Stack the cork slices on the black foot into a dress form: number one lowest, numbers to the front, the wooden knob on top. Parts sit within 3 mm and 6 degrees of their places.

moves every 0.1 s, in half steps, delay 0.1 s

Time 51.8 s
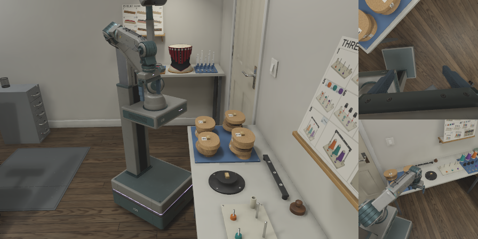C525 R463618559500600501442501418110e409548628

hold
R500496500
R500486500e500486500
R500474500e500472500
R500462500e500462500
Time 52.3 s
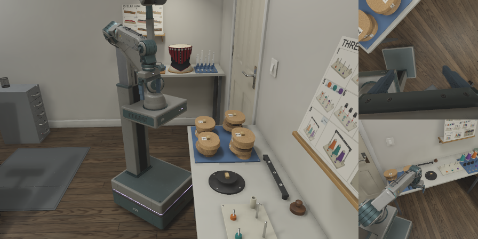C525 R463614559500600501442501418110e409545628

R500452500e501458502
R500448500e501456502
R500454500e501458502
R500460500e500460500
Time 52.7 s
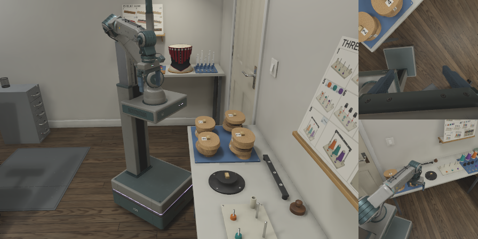C525 R463604559500600501442501418110e409536629

R500460500e500460500
R500458500e500458500
R500458500e500458500
R500460500e500458500
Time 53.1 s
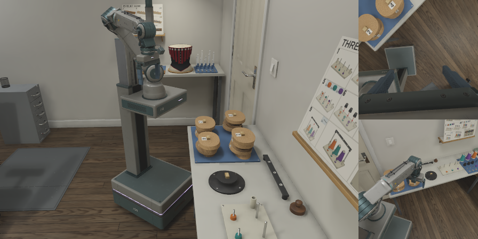C525 R463595559500600501442501418110e409527629

R500462500e500460500
R500462500e500460500
R500462500e500460500
R500460500e500460500
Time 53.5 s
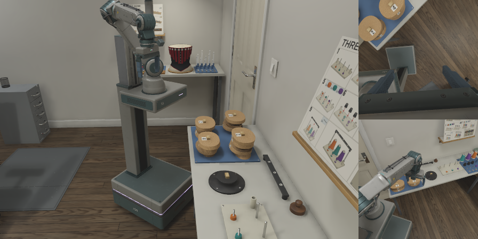C525 R463587559500600501442501418110e409519629

R500462500e499460498
R500470500e498460496
R500482500e498472496
hold
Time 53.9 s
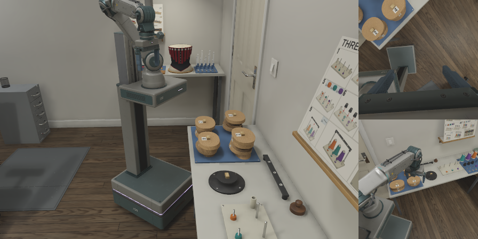C525 R463580559500600501442501418110e409511628

hold
hold
hold
hold
B499500497
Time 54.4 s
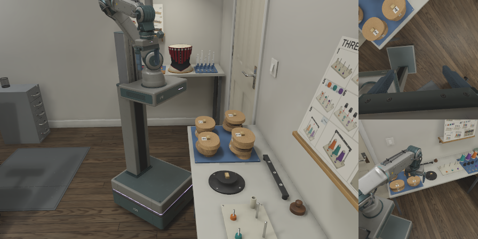C525 R463580559500600501442501418110e409511628

B494500485
B486500468
B478501450
R495498503 B473501439
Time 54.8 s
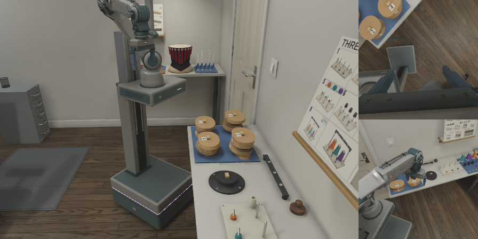C525 R450580561500600501436501423110e403511634

R496500502 B471502433
B471502433
B473502436
B476501447
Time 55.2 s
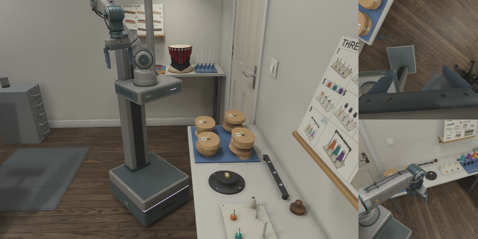C525 R421580571501600501422501438110e389511652

B482501460
B490501477
R504500498 B498500490
R505500496 B505500492
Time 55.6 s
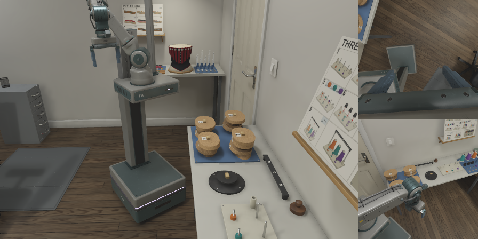C525 R409580576501600500417501444110e384511660

B512500481
B518500466
B524499452
R500500500 B529499442
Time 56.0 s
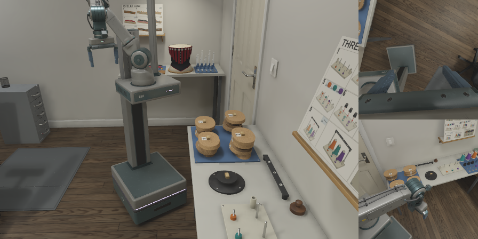C525 R405580572501600500412501452110e387511657

R498500501 B534498435
B537498429
B540497424
B541497421
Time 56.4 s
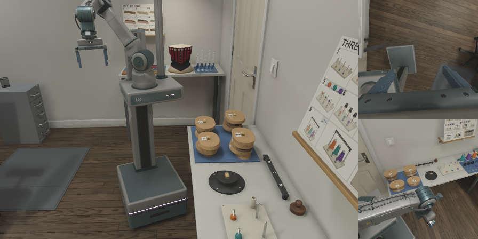C525 R391580566501600500404501470110e391511653

B542497421
B541497423
B539497426
B536497431
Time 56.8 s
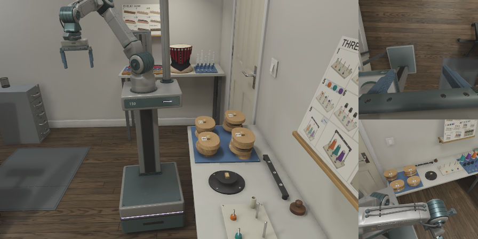C525 R375580562501600500400501493110e395511647

B533498440
B528498450
B522499460
B516499470
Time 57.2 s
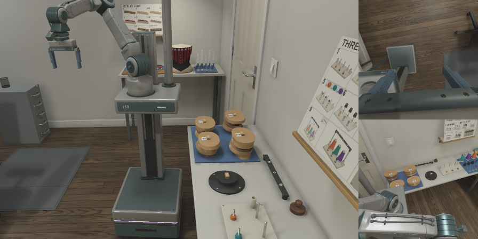C525 R363580561501600500400501509110e397511642

B510499483
R502500499
hold
hold
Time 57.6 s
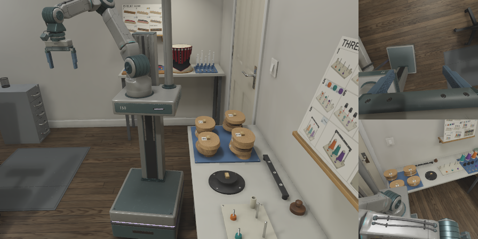C525 R361580561501600500401501512110e397511641

hold
hold
B500500500
R503498497
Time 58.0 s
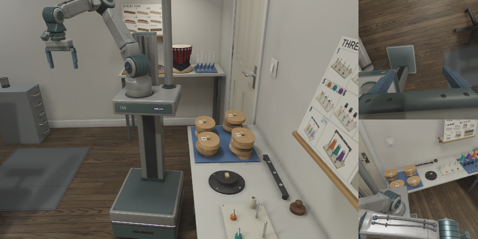C525 R361580561501600500401501512110e397511641

R510498489500498500500
R519496480503496501500
R529492471505494502500
R538490463505492502500e514480463
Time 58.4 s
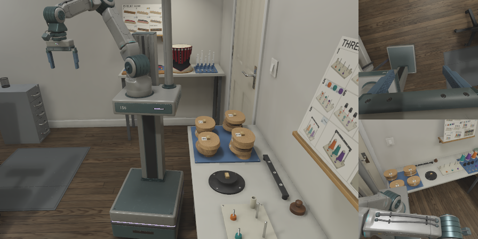C525 R365579557500600502400500510110e398509637

R548490456505490502500e519476456
R560488448505488502500e523474450
R572488442506486504500e529474443
R582490440508486503500e536472439
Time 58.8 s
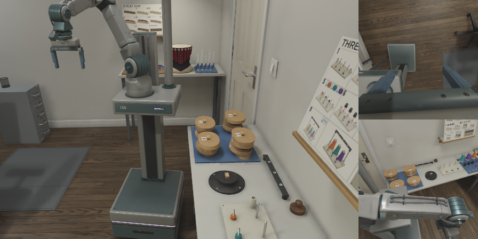C525 R378577547498600506400498501110e403503626

R596490440509484505500e545472435
R609492441510482507500e556472435
R622496446510482507500
R631500450508482507500
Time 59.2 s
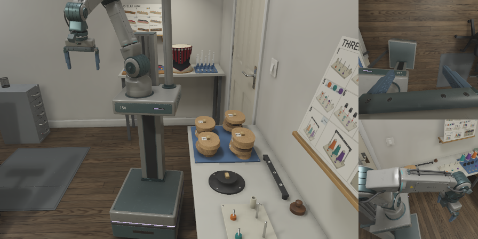C525 R401575534492599513401493488110e415497612

R642504459509480509500
R653508469509478509500e598486450
R661514481508478512500e601492460
R661518491506478513500
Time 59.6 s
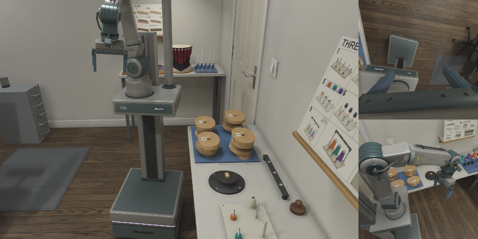C525 R433577527481597517405486472110e436494601

R664522501504476514500
R667528504500472515500e621512495
R666536502494464516500e627522503
R669544494490458516500e623530505
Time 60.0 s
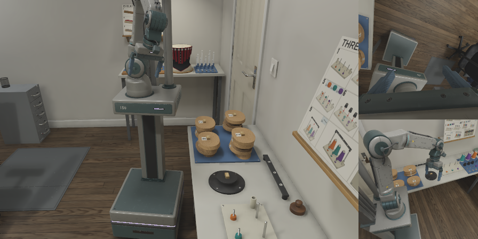C525 R469583527466593511416475452110e463497599

R663552482488452512500e610536495
R649558475491452509500e592538484
R639564476494452505500e577540475
R632572481497454499500e565540470
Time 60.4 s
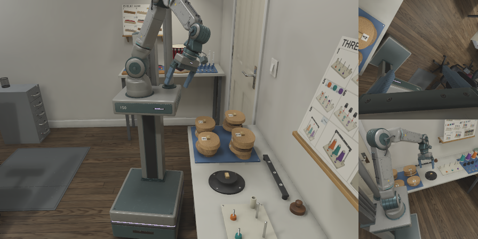C525 R502595524458590492439465429110e485505596

R630578491501454497500e559540466
R626584501505456496500e553542462
R623588514507460492500e548542460
R617588521510464489500e541542459
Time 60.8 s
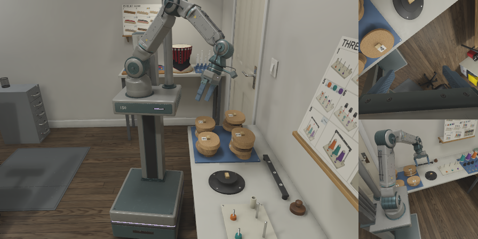C525 R530613524464592482464469412110e498515588

R610584528511466486500e534542460
R603580536513470485500e528542461
R596572541514472483500e524540460
R589564540514476483500e519536460
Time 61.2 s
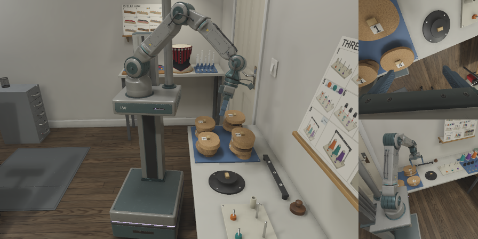C525 R552631533477596484483480403110e505525580

R580554540514480483500e515534462
R571544540514484483500e513530465
R564536539514486483500e508528470
R556528536512488483500e507526472
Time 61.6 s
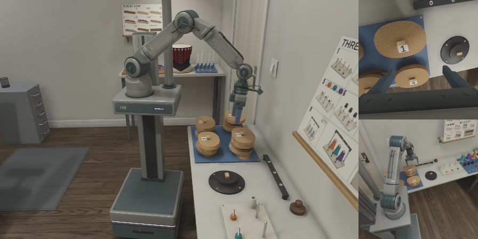C525 R568642542490599492495492401110e509532573

R547522531511490486500e504522476
R538516524508494490500e503518479
R528512518507496490500
R522508514506496493500
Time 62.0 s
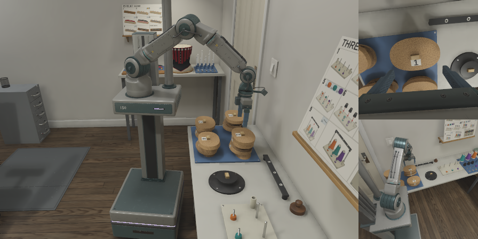C525 R577646548498600498500498400110e510536569

R513504509
R503502503501500497500
R500500500
hold
